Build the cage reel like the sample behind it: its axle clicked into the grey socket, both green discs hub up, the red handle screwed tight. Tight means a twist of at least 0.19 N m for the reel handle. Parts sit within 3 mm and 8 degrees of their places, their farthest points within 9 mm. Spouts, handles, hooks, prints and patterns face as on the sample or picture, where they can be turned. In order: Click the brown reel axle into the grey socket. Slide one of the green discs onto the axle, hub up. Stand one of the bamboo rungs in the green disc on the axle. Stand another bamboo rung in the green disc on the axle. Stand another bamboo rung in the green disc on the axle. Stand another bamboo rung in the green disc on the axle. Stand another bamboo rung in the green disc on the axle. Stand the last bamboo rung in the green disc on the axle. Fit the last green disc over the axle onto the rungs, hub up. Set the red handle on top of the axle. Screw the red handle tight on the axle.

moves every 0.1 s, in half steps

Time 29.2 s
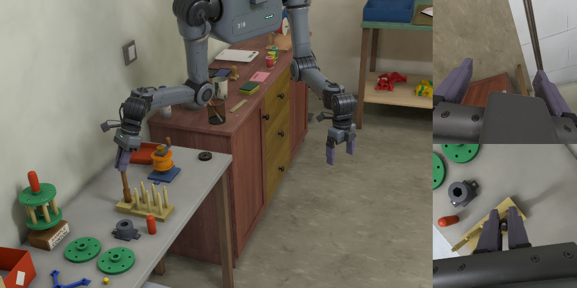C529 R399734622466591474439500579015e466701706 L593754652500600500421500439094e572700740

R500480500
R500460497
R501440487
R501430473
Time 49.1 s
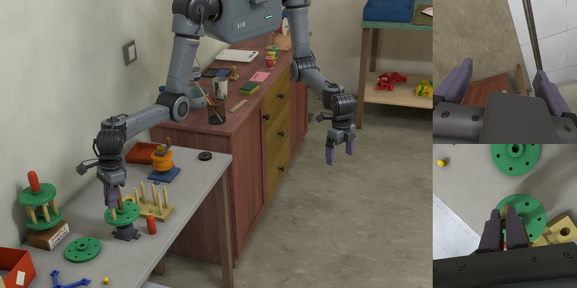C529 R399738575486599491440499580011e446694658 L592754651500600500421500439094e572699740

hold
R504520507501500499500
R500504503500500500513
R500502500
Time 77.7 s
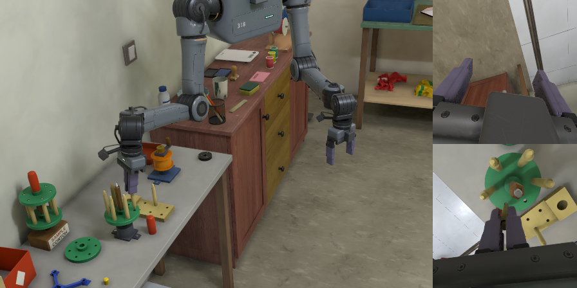C529 R414733586486599490440499580011e462699664 L593754652500600500421500439094e572699740

hold
hold
hold
R499508499500500503500
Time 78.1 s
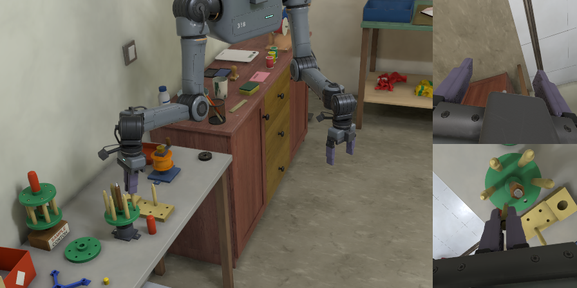C529 R414733586486598490440499580011e462699664 L593754652500600500421500439094e572699740

R500516497497500506500
R500518500
R501518501
R501522501
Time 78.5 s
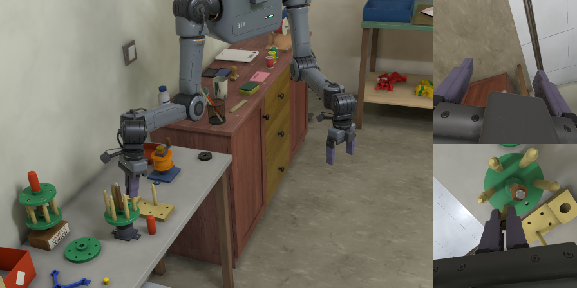C529 R414736586484598489440499580011e459700667 L593754652500600500421500439094e572699740

R502526504
R504528507
R507534510
R507536510
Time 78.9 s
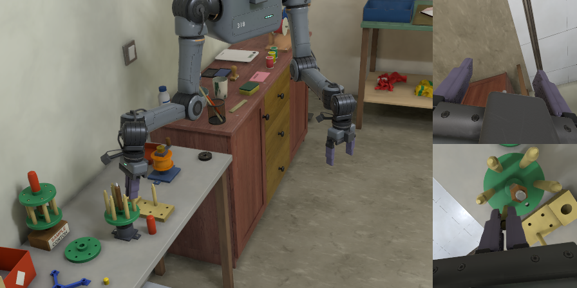C529 R414738586483598488440499580011e458700670 L592754651500600500421500439094e572699740

hold
hold
R504520504501500499500
R500506500500500500513
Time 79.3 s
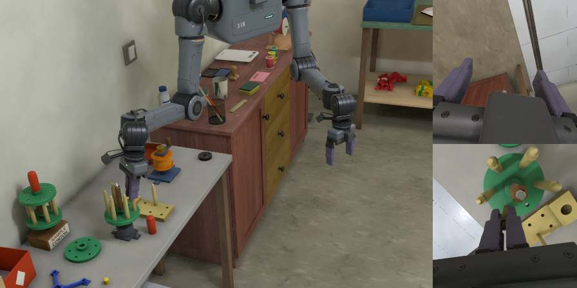C529 R414738586482598488440499580011e457700670 L592754651500600500421500439094e572699740

R500502500
hold
hold
hold
hold
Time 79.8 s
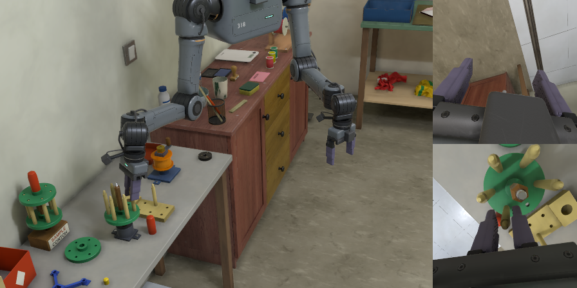C529 R414738586482598488440499580024e457700670 L593754652500600500421500439094e572700740

R500496500
R500482500
R501462501
R504444510501500499500
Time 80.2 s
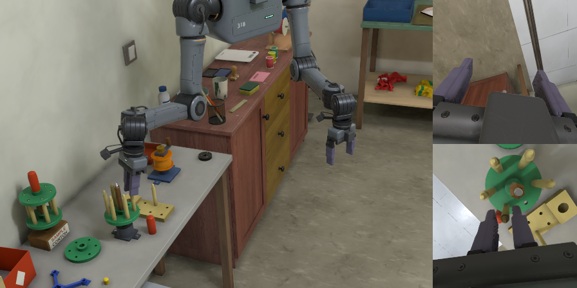C529 R414732587483598488440499580024e460700667 L593754652500600500421500439094e572699740

R509442525
R518482550500500497500
R527530573501500496500
R529556583
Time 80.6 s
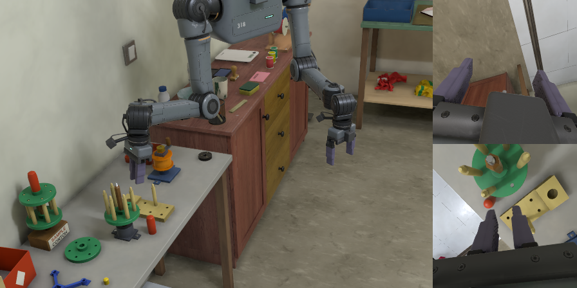C529 R419731599485598488440500580024e472701670 L593754652500600500421500439094e572699740

R528556581
R526552574501498499500
R524548567
R518538553501500499500
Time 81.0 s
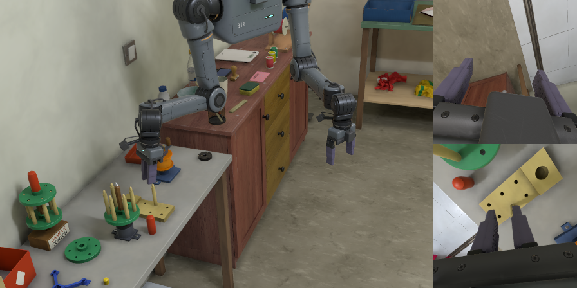C529 R424741613486598489439500579024e478702688 L593754652500600500421500439094e572699740

R512526536
R505512515
hold
hold
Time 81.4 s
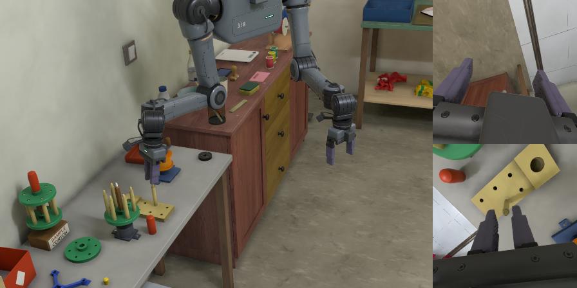C529 R425745618486598489439500579024e478702694 L593754652500600500421500439094e572699740

hold
R501514501
R501530501
R499540501
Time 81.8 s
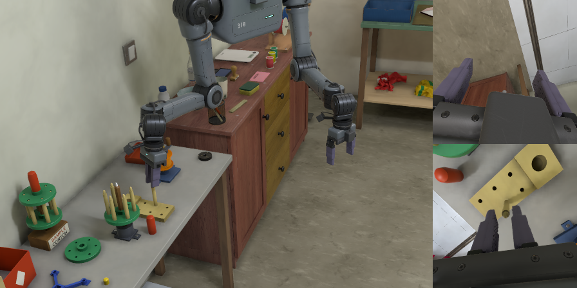C529 R425748618486598489439500579024e475702697 L593754652500600500421500439094e572699740

R500544500501500499500
R500538500
R500528500
R500514500
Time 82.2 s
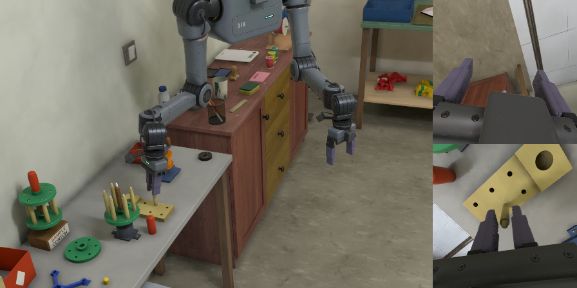C529 R425756618486599490439500579024e465702702 L593754652500600500421500439094e572699740

hold
hold
R500500500500500500476
hold
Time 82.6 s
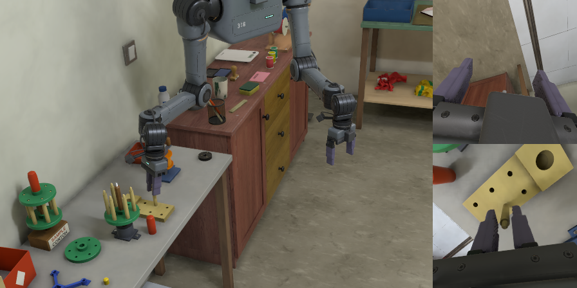C529 R425757618486599490439500579024e465702702 L593754652500600500421500439094e572699740

R500500500
hold
hold
hold
R500496500
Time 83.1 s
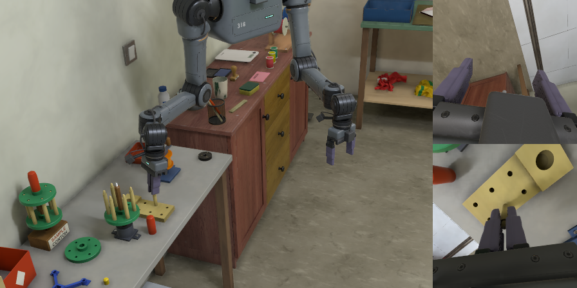C529 R425757618486599490439500579011e465702702 L593754652500600500421500439094e572699740

R500480500
R501458499
R501432496
R497414494
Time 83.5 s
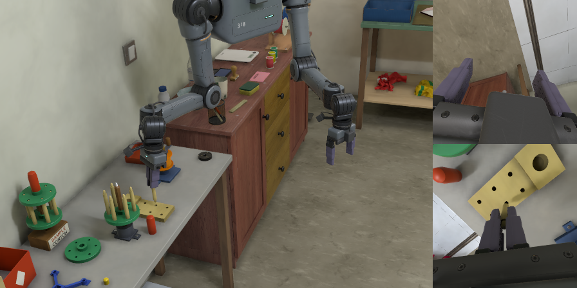C529 R425750618487599490439500579011e476702694 L593754652500600500421500439094e572699740

R485410483
R471418464
R453442442
R443470426
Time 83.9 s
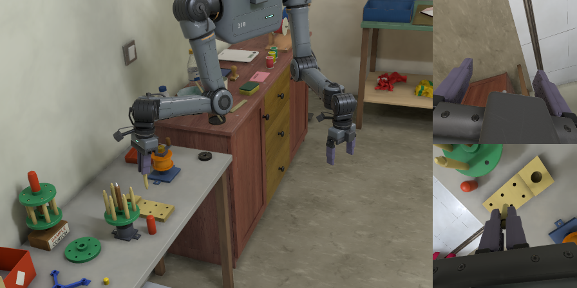C529 R421732612487599490439500579011e482701675 L593754652500600500421500439094e572699740

R440488424
R446500429
R463514451
R482524478
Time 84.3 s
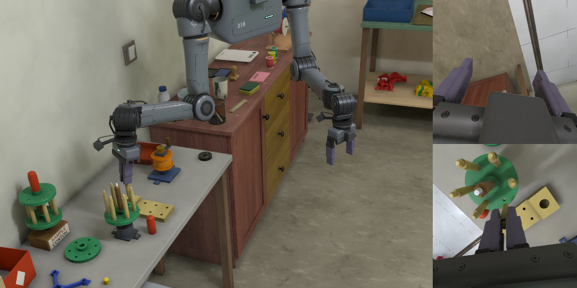C529 R408731596487599491439499580011e467700665 L593754651500600500421500439094e572699740

R496520493
hold
hold
hold
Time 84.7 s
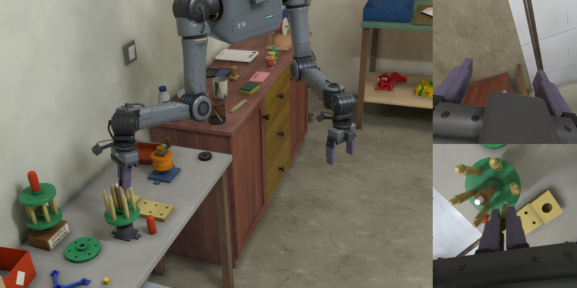C529 R407733595486599490439500579011e465700666 L593754652500600500421500439094e572699740

R501506501496500502500
R502512504494500503500
R502516504
R500518500
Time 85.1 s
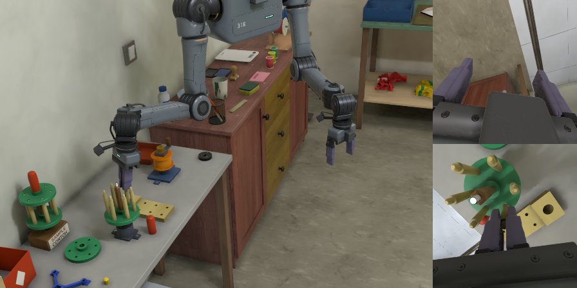C529 R408735595485598488439501579011e464701669 L593754652500600500421500439094e572699740

R500522500
R503526503
R506528506
R507534507
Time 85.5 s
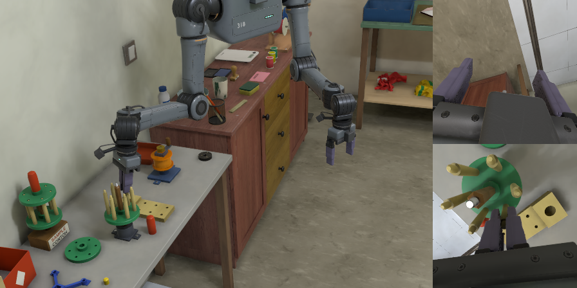C529 R408738595485598487439501579011e462701671 L592754651500600500421500439094e572699740

R509536508
hold
hold
R504518504501500499500
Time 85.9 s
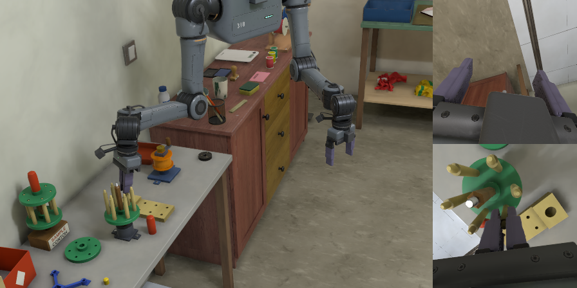C529 R408738595484598486439501580011e462701673 L592754651500600500421500439094e572699740

R501504501500500500513
R500500500
hold
hold
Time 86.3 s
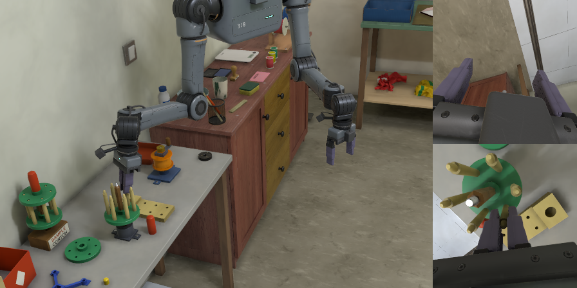C529 R408738595484598486439501579021e461701672 L593754652500600500421500439094e572700740

hold
hold
R500496500
R500482500
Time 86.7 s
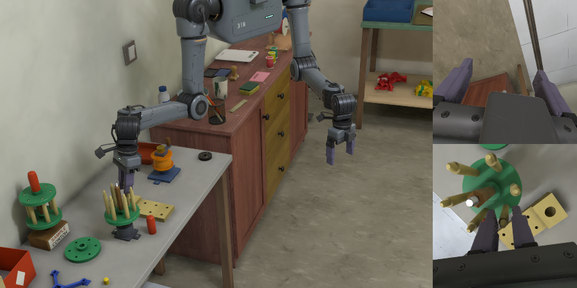C529 R408737595484598486439501580024e462701672 L593754652500600500421500439094e572699740

R500464500503500497500
R501440499506500494500
R504424493506500494500
R511430469507500493500
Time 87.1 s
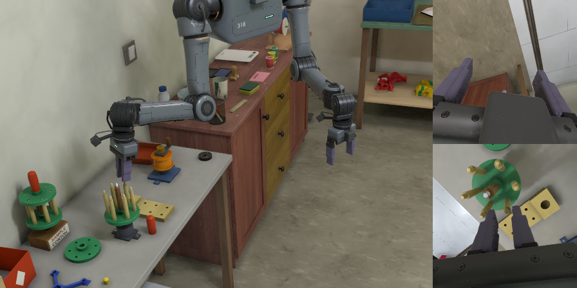C529 R408724594488599489439501580024e469698660 L593754652500600500421500439094e572699740

R518446443508500491500
R522468422508500491500e468478450
R522490416507500493500
R510520440508500491500
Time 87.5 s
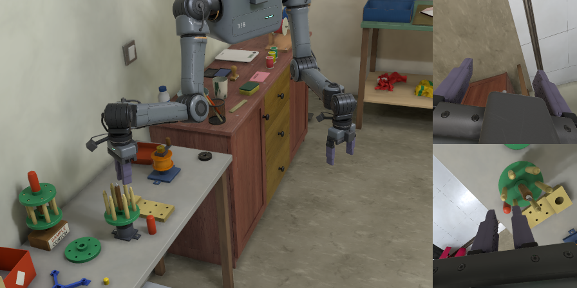C529 R413718577494600496439500579024e463693648 L593754652500600500421500439094e572700740

R498542465508500488500
R490544493505500491500
R488532510501500496476
R492518512501500499500
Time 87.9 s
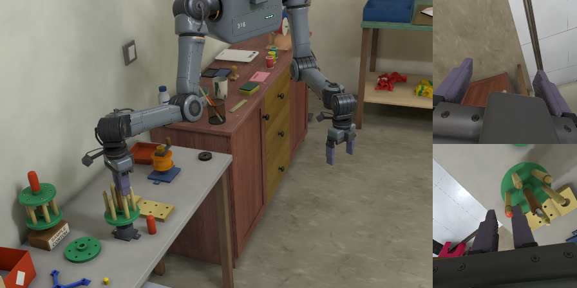C529 R411726576500600500439500580024e458691646 L593754652500600500421500439094e572700740

hold
hold
hold
R501500501
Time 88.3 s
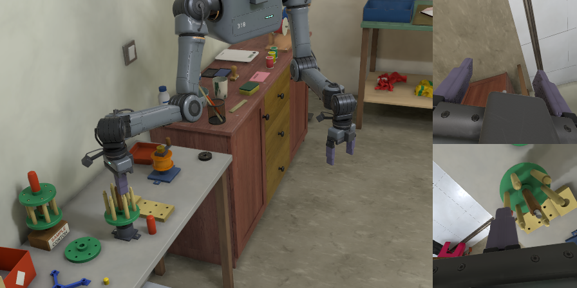C529 R411727576500600500439500580000e458691646 L593754652500600500421500439094e572700740

hold
hold
R501508499
R501518499
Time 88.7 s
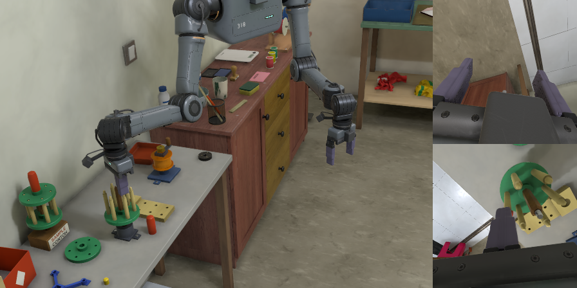C529 R411727576500600500439500579000e458691646 L593754652500600500421500439094e572700740

R504526501
R506528503
R509534505
R512544511
